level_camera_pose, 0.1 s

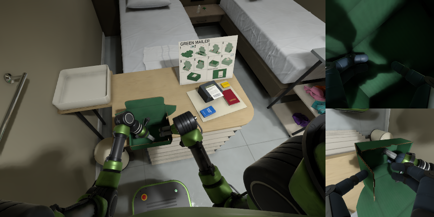R 22 726 304, -54 83 15, -83 -48 -28, 46, tips 0 -32 130, 12 31 131, -12 31 131. L -103 858 349, 10 96 24, 83 5 -56, 46, tips 0 32 129, 12 -31 130, -12 -31 131. Base. Head -10 58. Camera 864, 0 85 53, 100 0 0
R506681326446583515417452472046t500500500i500500500m500500500 L474714337510596524583505444046t500500500i500500500m500500500 B500500500 E500500

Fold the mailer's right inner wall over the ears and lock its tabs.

R513683327440579512421444474045t500501500 L474718337507596525583508445058t500513506 E501500
